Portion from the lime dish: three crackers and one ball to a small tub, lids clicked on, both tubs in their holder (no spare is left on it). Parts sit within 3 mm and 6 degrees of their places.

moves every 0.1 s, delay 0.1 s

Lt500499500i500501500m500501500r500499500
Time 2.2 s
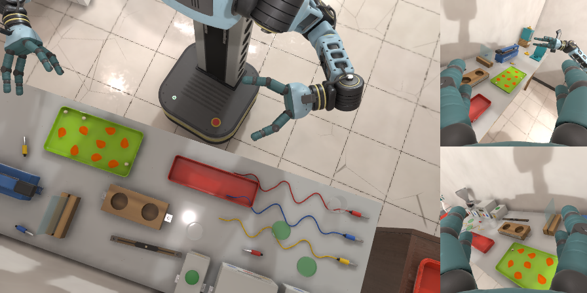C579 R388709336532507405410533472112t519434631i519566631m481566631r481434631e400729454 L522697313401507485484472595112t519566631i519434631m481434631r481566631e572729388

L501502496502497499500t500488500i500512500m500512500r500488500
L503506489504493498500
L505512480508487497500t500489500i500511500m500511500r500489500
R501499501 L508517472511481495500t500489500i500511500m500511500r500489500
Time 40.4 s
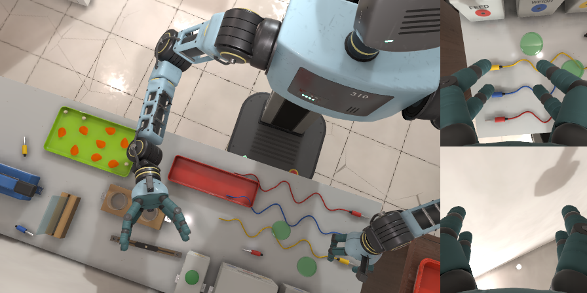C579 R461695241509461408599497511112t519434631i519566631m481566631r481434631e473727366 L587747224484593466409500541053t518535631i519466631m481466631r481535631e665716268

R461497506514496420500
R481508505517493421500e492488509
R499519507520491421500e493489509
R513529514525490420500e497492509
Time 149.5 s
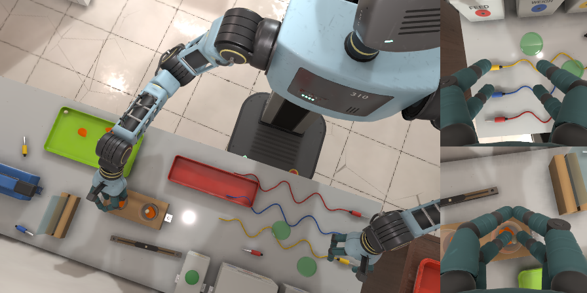C579 R424758262472579445411499545000t519493630i519506630m481511631r481490630e477733356 L587747224484593466409500541053t518535631i519466631m481466631r481535631e665716268

Ri500496499
hold
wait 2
Rt500501500i500498499m500496499r500503499
Rt500497501i500503500m500500499r500499500
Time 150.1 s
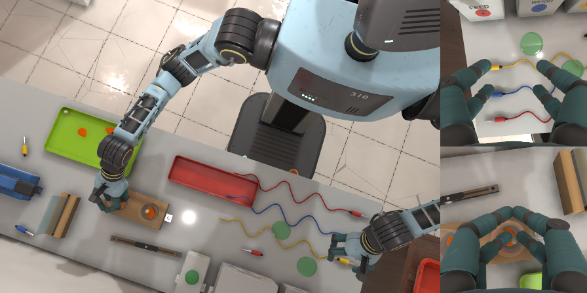C579 R424761261472579445411500545000t519493630i519506631m481511631r481490630e478733355 L587747224484593466409500541053t518535631i519466631m481466631r481535631e665716268

R501499501t500492500i500509500m500504500r500494500
Rt500491500i500511500m500506500r500493500
Rt500493500
hold
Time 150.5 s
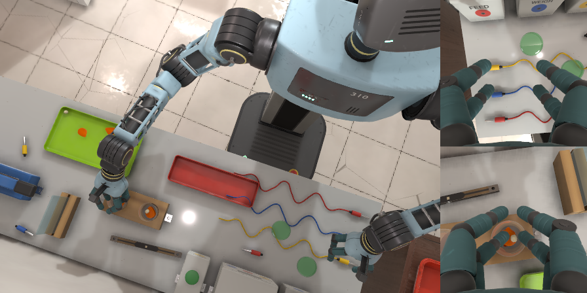C579 R424761261472579445411500545013t519485631i519513631m481515631r481485631e478733355 L587747224484593466409500541053t518535631i519466631m481466631r481535631e665716268

hold
hold
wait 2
R501491501e495497501
R501482501
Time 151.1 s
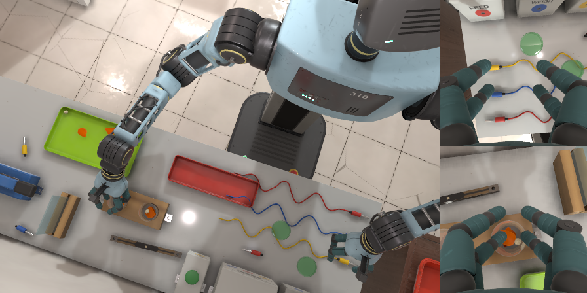C579 R424760261472579445411500545018t519483631i519517631m481517631r481483631e478733356 L587747224484593466409500541053t518535631i519466631m481466631r481535631e665716268

R500472501
R501466500
R501467500
R501474500
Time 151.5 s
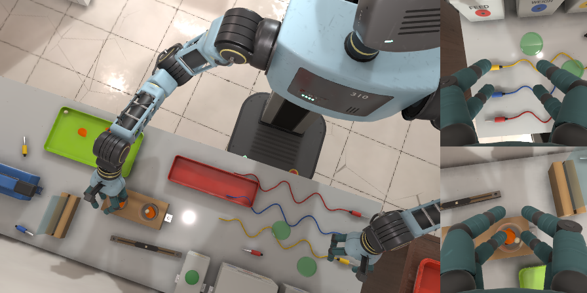C579 R424750261472579445411500545018t519483631i519517631m481517631r481483631e475731355 L587747224484593466409500541053t518535631i519466631m481466631r481535631e665716268

R501484501
R500492501
hold
hold
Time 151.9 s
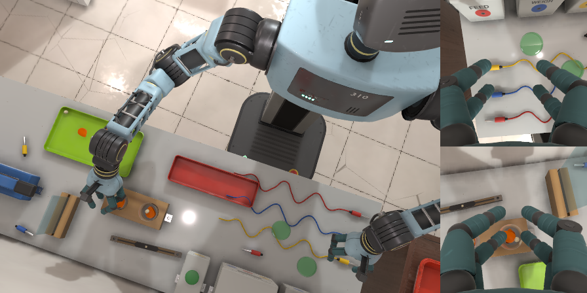C579 R424746261472579445411500545018t519483631i519517631m481517631r481483631e473730354 L587747224484593466409500541053t518535631i519466631m481466631r481535631e665716268

hold
B501504500
B504516501
B509531501
B512543501
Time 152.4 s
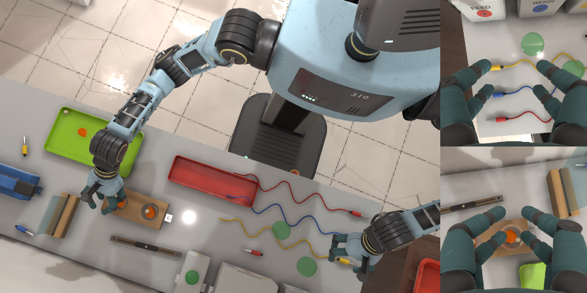C579 R425746260473579445411500545018t519483631i519517631m481517631r481483631e476730352 L588747223485593466409500541053t518535631i519466631m481466631r481535631e668716267

B513548502
B512544502
B509531501
B504515500
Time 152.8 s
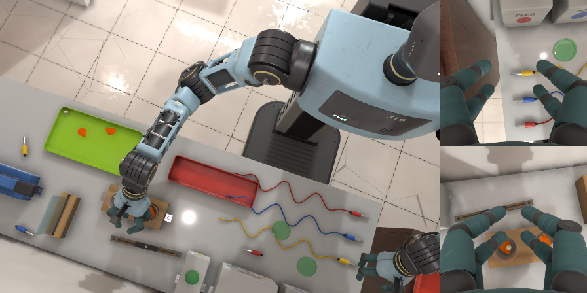C579 R444745247472579445410499544018t519483631i519517631m481517631r481483631e492730341 L608748210484593466409499541053t518535631i519466631m481466631r481535631e685716256

hold
hold
hold
hold
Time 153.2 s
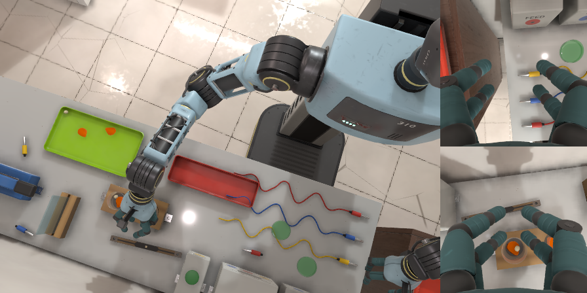C579 R446746246473579445410500545018t519483631i519517631m481517631r481483631e495730339 L609747210485593466409500541053t518535631i519466631m481466631r481535631e687716254

hold
hold
hold
hold
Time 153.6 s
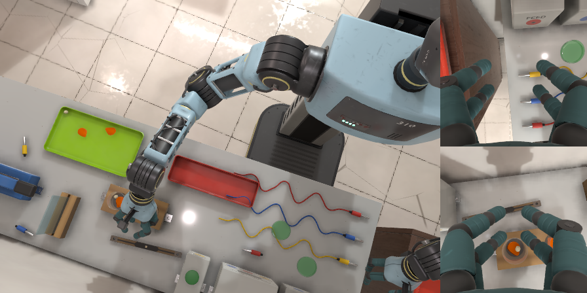C579 R446746245472579445410500544018t519483631i519517631m481517631r481483631e495730338 L610747209484593466409499541053t518535631i519466631m481466631r481535631e688716254

R509500505501495502500t500490500i500510500m500510500r500490500
R519500508502489503500t500478500i500522500m500522500r500478500
R529501511503481506500
R536502513504476507500r500485500
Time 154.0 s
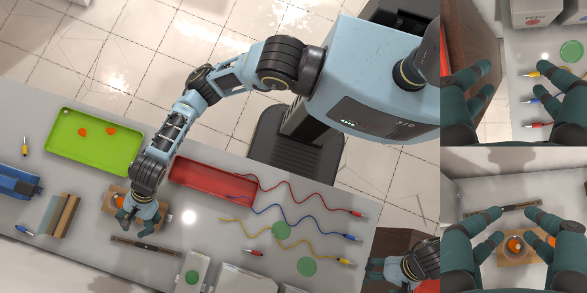C579 R449746246474579444408498540034t519475631i519524631m481524631r481476631e496730341 L610747209484593466409500541053t518535631i519466631m481466631r481535631e688716254

R541503513505472508500i500507500
R545503512505471508500
R547503511505471508500
R550503509505470508500
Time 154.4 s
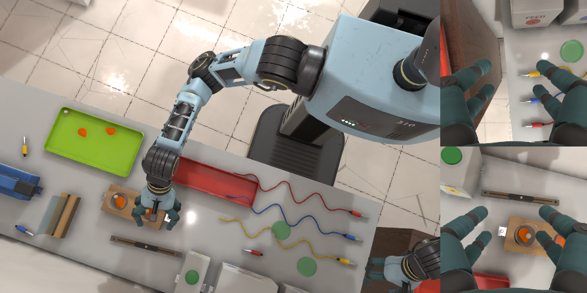C579 R465747251486580442401486505062t519461631i519539631m481539631r481461631e498729351 L610747209484593466409500541053t518535631i519466631m481466631r481535631e688716254

R552503508505470508500
R554503506506470508500
R555503504506471508500
R555502502505470508500
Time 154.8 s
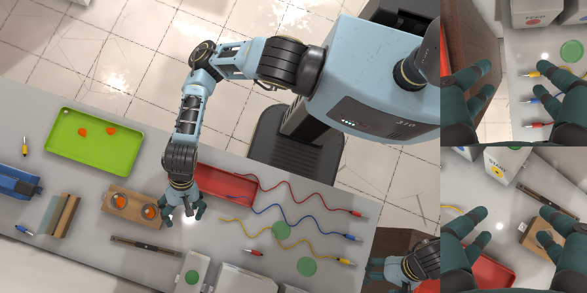C579 R483748253497583444408476469062t519461631i519539631m481539631r481461631e497726356 L610747209484593466409500541053t518535631i519466631m481466631r481535631e688716254

R553503500505470508500
R552503498505470508500
R551503496505470508500
R549502493506471508500
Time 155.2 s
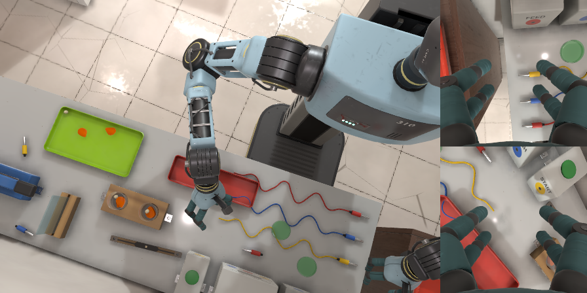C579 R502750253507587451428470438062t519461631i519539631m481539631r481461631e492723353 L610747209484593466409500541053t518535631i519466631m481466631r481535631e687716254

R548502491506471508500
R548502488505470508500
R548502486505470508500
R547502483505470508500
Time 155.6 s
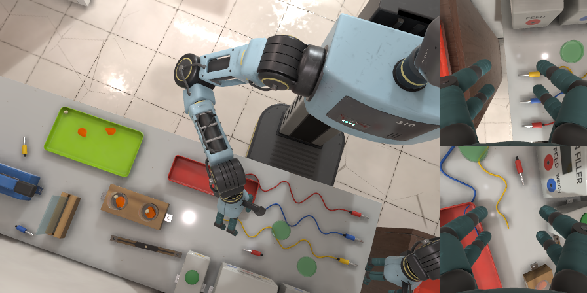C579 R517751250513590459453469417062t519461631i519539631m481539631r481461631e488723343 L610747209485593466409500541053t518535631i519466631m481466631r481535631e687716254

R547502480505470508500
R547502477505470508500
R548503475505471508500
R547505473505471508500
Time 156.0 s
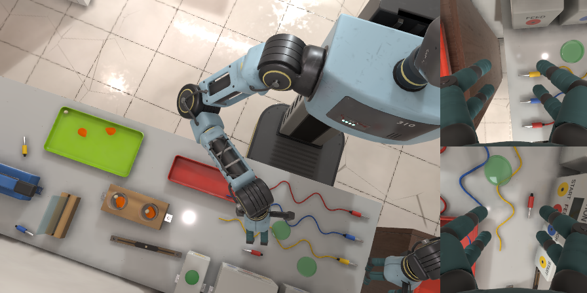C579 R534752244516594471489472405062t519461631i519539631m481539631r481461631e491727323 L610747209485593466409500541053t518535631i519466631m481466631r481535631e687716254

R545507473505471508500
R543510473505471508500
R540512473504471508500
R536515473504471508500
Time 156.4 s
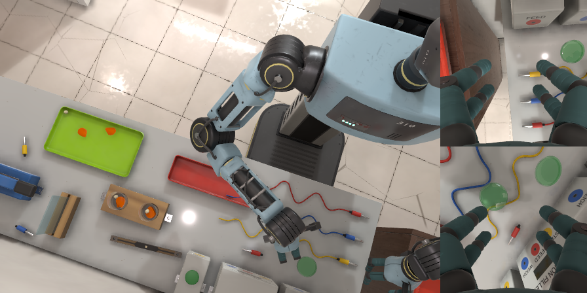C579 R552755233514598485531481407062t519461631i519539631m481539631r481461631e503726298 L610747209484593466409500541053t518535631i519466631m481466631r481535631e688716254

R532517474504471508500
R529520474504471508500
R527523474504472508500
R525525474504473507500
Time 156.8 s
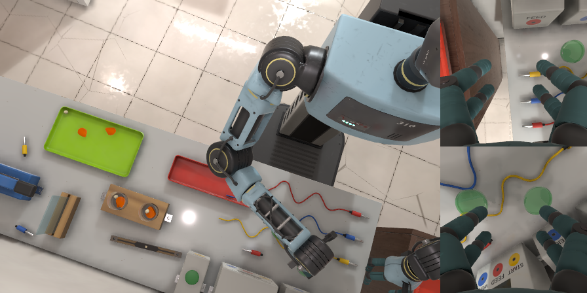C579 R563762223507600495563491423062t519461631i519539631m481539631r481461631e515721284 L610747209484593466409500541053t518535631i519466631m481466631r481535631e688716254

R521523478503477506500
R515518483502482505500
R508511490
R503504496500496501500
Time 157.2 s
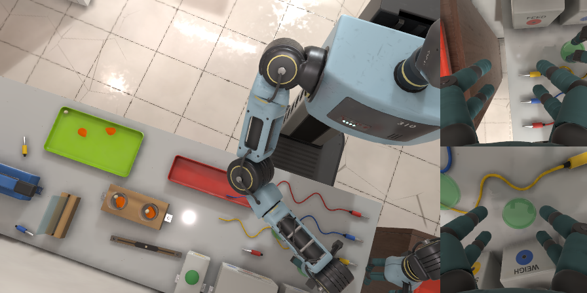C579 R570770216500600501582500443062t519461631i519539631m481539631r481461631e525716277 L610747209484593466409500541053t518535631i519466631m481466631r481535631e688716254

R500501500
hold
hold
hold
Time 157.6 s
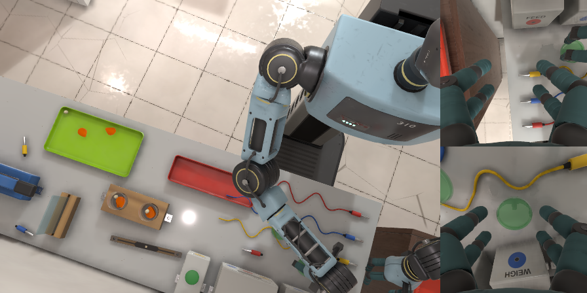C579 R570771215500600501583501444062t519461631i519539631m481539631r481461631e526716277 L610747209484593466409500541053t518535631i519466631m481466631r481535631e688716254

hold
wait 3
R498509500
R497518499499500500500
R497521499
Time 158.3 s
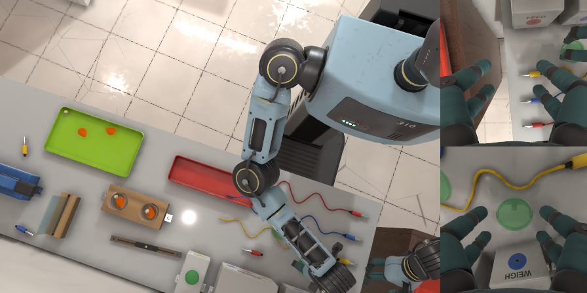C579 R570772215500600501583501444062t519461631i519539631m481539631r481461631e526716277 L610747209484593466409500541053t518535631i519466631m481466631r481535631e688716254

R498518500
R499515500
R499512501
R499508501
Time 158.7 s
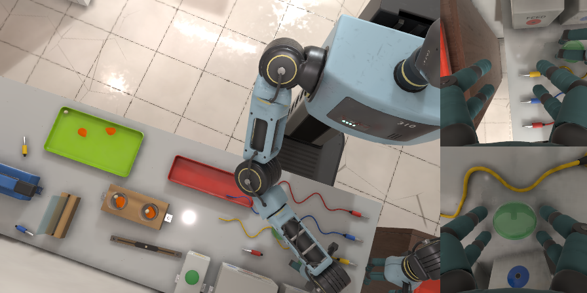C579 R570779214500600500583500444062t519461631i519539631m481539631r481461631e527718278 L610747209484593466409500541053t518535631i519466631m481466631r481535631e688716254

hold
hold
hold
R500501501500499499500t500506500i500494500m500494500r500506500
R500501501501499499500t500502500i500497500m500497500r500503500
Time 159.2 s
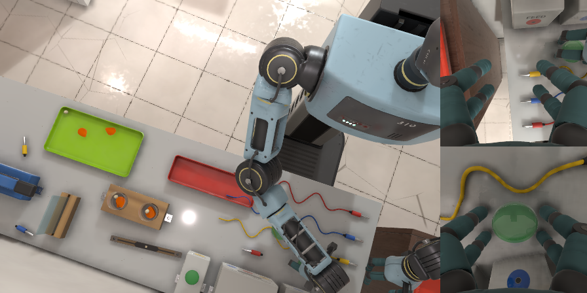C579 R570780214500600500583500444062t519461631i519539631m481539631r481461631e528718278 L610747209484593466409500541053t518535631i519466631m481466631r481535631e688716254

Rt500506500i500492500m500492500r500509500
R500501501500500500500t500506499i500491499m500491499r500511499
R500501501499500500500i500491499m500491499r500511499
Rt500506500i500492499m500491499r500510499
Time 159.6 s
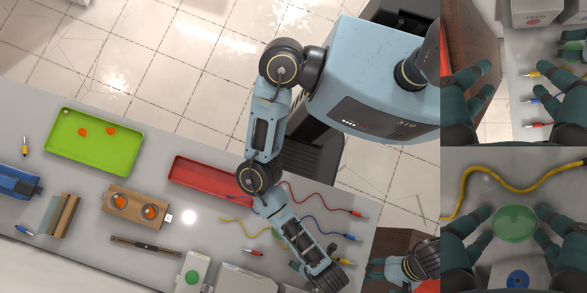C579 R570780214500600501583500445051t519467631i519533631m481534631r481465631e528718278 L610747209484593466409500541053t518535631i519466631m481466631r481535631e688716254

Rt500506500i500492499m500492499r500509499
hold
Rr500509499
R499500501
R499498501
R499495501
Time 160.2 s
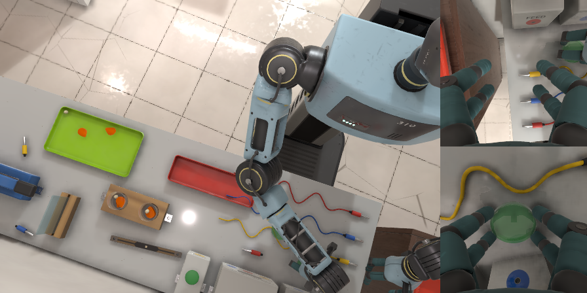C579 R570780214500600500583500445044t519470631i519530631m481530630r481469631e527718278 L610747209484593466409500541053t518535631i519466631m481466631r481535631e688716254

R500490501
R500485502
R500483502
R499483501
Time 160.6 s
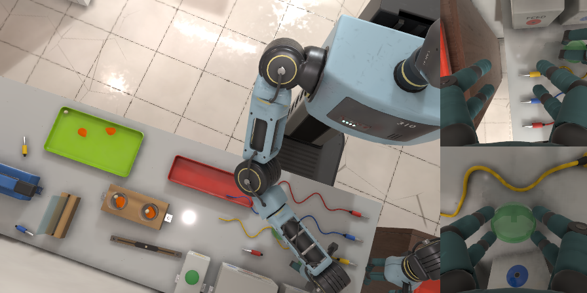C579 R570777214500600500583500445044t519470631i519530631m481531631r481469631e527718278 L610747209484593466409500541053t518535631i519466631m481466631r481535631e688716254

R499488501
hold
hold
hold
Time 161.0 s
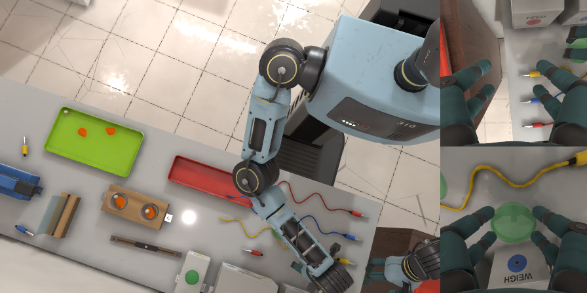C579 R570773214500600500583499445044t519470631i519530631m481531631r481469631e526717277 L610747209484593466409500541053t518535631i519466631m481466631r481535631e688716254

R494490509501505498500
R487481518502511496500
R479470528504518493500
R472465535505523491500
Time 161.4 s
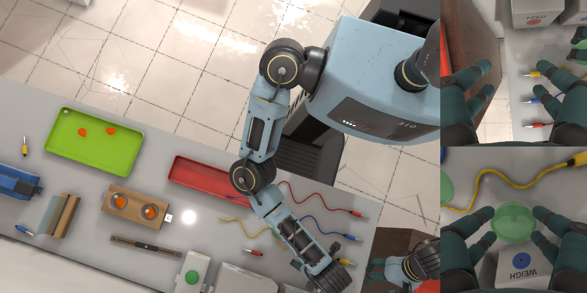C579 R568769217503600501579498438044t519470631i519530631m481531631r481469631e519719281 L610747209484593466409499541053t518535631i519466631m481466631r481535631e688716254

R465465539506526489500e458511530
R459469541506528489500e450503534
R453476542507528489500e442495540
R448482544507528489500e443492549
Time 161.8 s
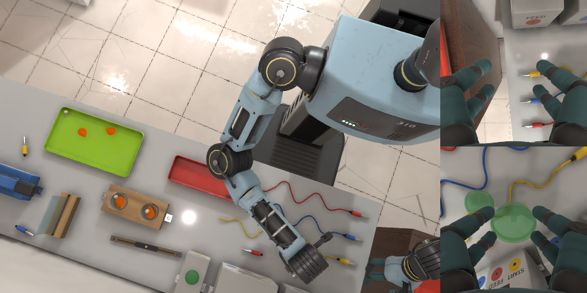C579 R558758229515599503559493419044t519470631i519530631m481531631r481469631e507722289 L610747209484593466409499541053t518535631i519466631m481466631r481535631e688716254

R443489545507528488500e448494559
R439494545507528488500
R437497542507528489500
R436499537507528490500
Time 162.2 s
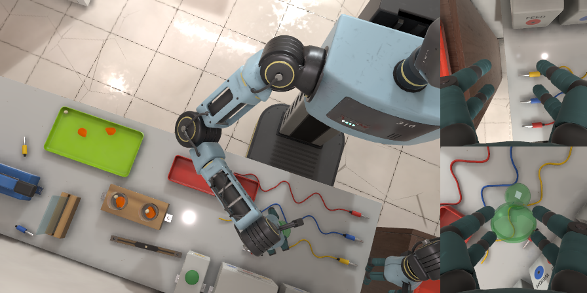C579 R539754244531595502527494404044t519470631i519530631m481531631r481469631e488719309 L610747209484593466409499541053t518535631i519466631m481466631r481535631e688716254

R436499531507528493500
R437500526506528497500
R438499521506528503500
R438499516507528508500
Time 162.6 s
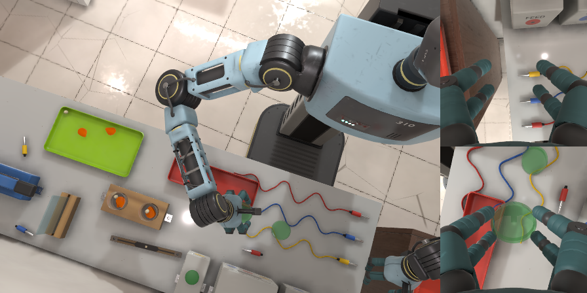C579 R513753256539592496488501401044t519470631i519530631m481531631r481469631e476708335 L610747209484593466409500541053t518535631i519466631m481466631r481535631e688716254

R436499511507528510500
R434500508507528511500
R433502505507528511500
R434503502507528511500
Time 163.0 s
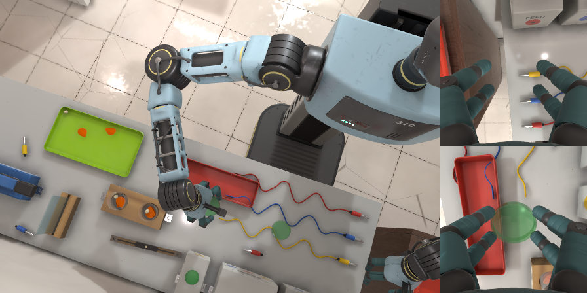C579 R493753259529595493458506409044t519470631i519530631m481531631r481469631e473701340 L610747209484593466409500541053t518535631i519466631m481466631r481535631e688716254

R436506498507528511500
R439508495508528511500
R443511492508527511500
R448512490507526511500
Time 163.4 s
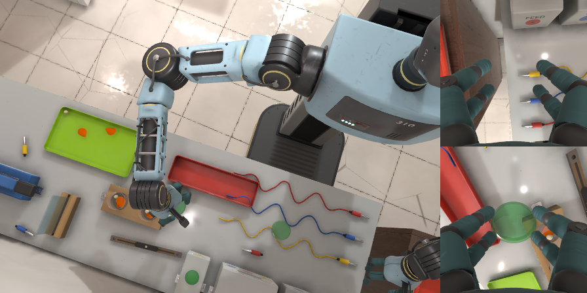C579 R469755259515599494429506429044t519470631i519530631m481531631r481469631e473700338 L610747209484593466409500541053t518535631i519466631m481466631r481535631e688716254

R458512490506522510500
R468511492504517508500
R482507495502510506500
hold
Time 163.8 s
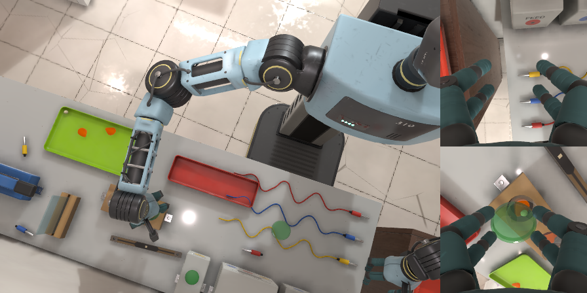C579 R453760256503600499412503452044t519470631i519530631m481531631r481469631e474704330 L610747209484593466409500541053t518535631i519466631m481466631r481535631e688716254

R500500499
hold
hold
hold
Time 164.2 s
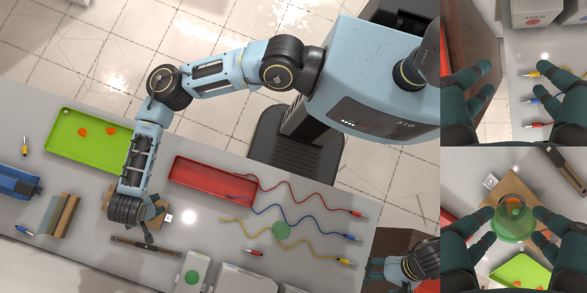C579 R450761255500600500410500456044t519470631i519530631m481531631r481469631e474705328 L610747209484593466409500541053t518535631i519466631m481466631r481535631e688716254

hold
R501499500
hold
R501499500
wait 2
R501500501
R502503500
R502505500501500500500
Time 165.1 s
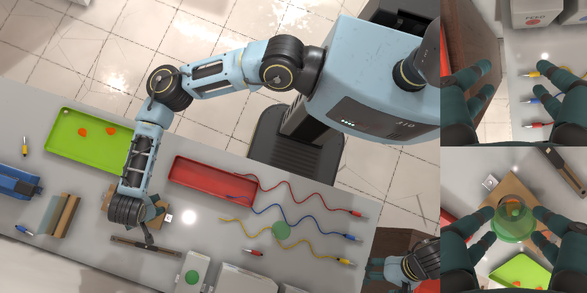C579 R451761255500600500410500456044t519470631i519530631m481531631r481469631e474705328 L610747209484593466409500541053t518535631i519466631m481466631r481535631e688716254

R502506500
R501506501
R501506501
R501506501
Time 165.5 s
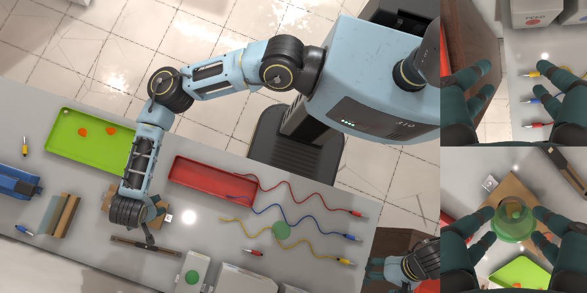C579 R451763255500600501410500456044t519470631i519530631m481531631r481469631e475706327 L610747209484593466409500541053t518535631i519466631m481466631r481535631e688716254

R501506501
R501506501
hold
hold
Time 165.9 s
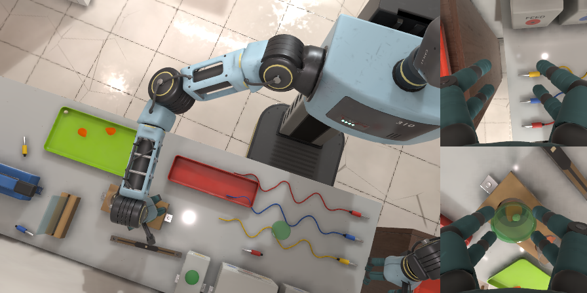C579 R451765255500600501410501456044t519470631i519530631m481531631r481469631e475707327 L610747209484593466409500541053t518535631i519466631m481466631r481535631e688716254

hold
Rt500503499i500495499m500495499r500505499
Rt500501500i500499500m500499500r500501500
Rt500498500i500502500m500502500r500498500
Rt500496500i500503500m500503500r500497500
Rt500497500i500503500m500503500
Rr500498500
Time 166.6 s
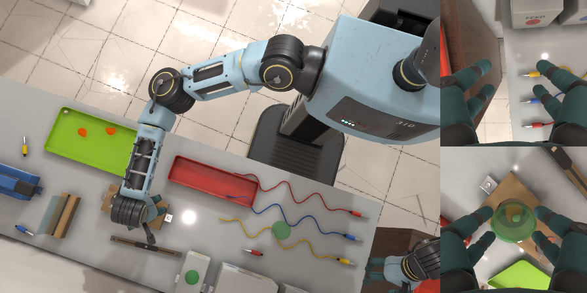C579 R451766255500600501410500456050t519467631i519533631m481533631r481467631e475707327 L610747209484593466409500541053t518535631i519466631m481466631r481535631e688716254

R501498501t500499500m500501500r500499500
R501494501i500501500
R501491501
R501488501
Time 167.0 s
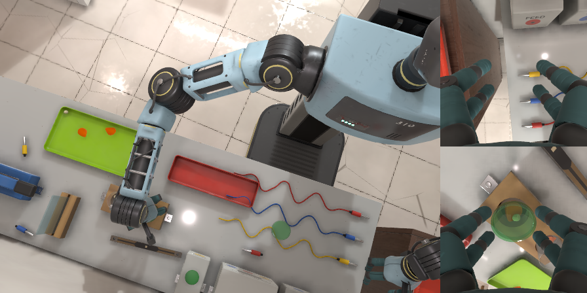C579 R451765255500600501410500456052t519466631i519534631m481534631r481466631e475707327 L610747209484593466409500541053t518535631i519466631m481466631r481535631e688716254

R501488501t500508500i500492500m500492500r500508500
R501490501t500512500i500488500m500488500r500512500
Rt500512500
Ri500492500m500492500r500509500
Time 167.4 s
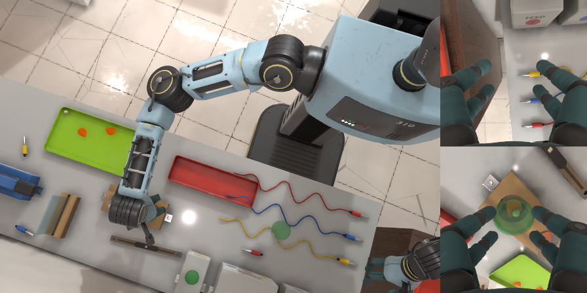C579 R451761255500600501410500456037t519474631i519527631m481527631r481473631e475705327 L610747209484593466409500541053t518535631i519466631m481466631r481535631e688716254

Rt500510498i500485496m500485496r500515496
Rt500503500i500496500m500496500r500504500
R501500501t500505499i500492498m500492498r500508498
R501501501t500515494i500478491m500478491r500522491
